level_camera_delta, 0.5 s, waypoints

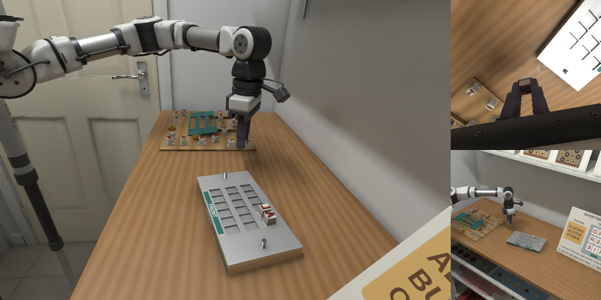R 56 242 528, 0 100 1, -37 1 -93, 17. Base. Camera 329, 2 45 89, 100 -5 0

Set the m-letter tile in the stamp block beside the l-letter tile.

R523509360500587500483 B500500500
